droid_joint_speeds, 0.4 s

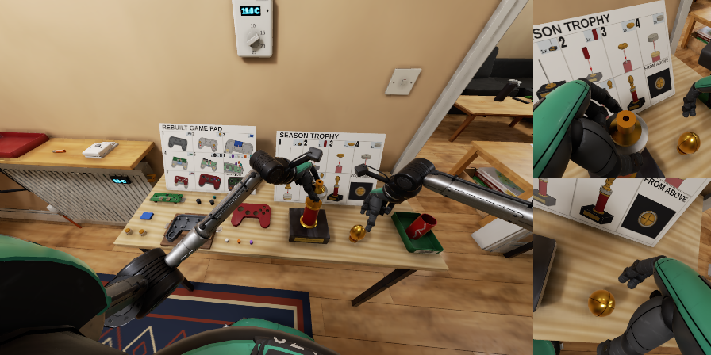R joints 72 54 -87 97 65 -70 60, 478 -219 131, -38 9 -92, 90 -18 -39, 82, tips 15 -2 125, 24 95 125, 6 95 125, -10 40 66, -21 39 60. L joints 24 14 -32 110 27 -70 50, 482 -44 224, -4 -59 -81, -100 6 0, 34, tips 15 -13 124, 15 -78 125, 6 -45 63, -10 -43 56, -22 -42 51. Torso joints 342. Base. Camera 99 19 627, 70 17 -70, 23 -97 -1

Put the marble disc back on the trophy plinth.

[0.00, 0.00, 0.00, 0.00, 0.00, 0.00, 0.00, 0.14, 0.000, 0.000, 0.000, 0.000, 0.000, 0.000, 0.000, 0.000, 0.000, 0.000, 0.000, 0.000, 0.000, 0.000, 0.000, -0.04, 0.01, -0.01, -0.03, -0.01, 0.07, -0.02, 0.81, 0.000, 0.000, 0.000, 0.000, 0.000, 0.000, 0.000, 0.000, 0.000, 0.000, 0.000, 0.000, 0.000, 0.000, 0.000, 0.000, 0.000, 0.000, 0.000]
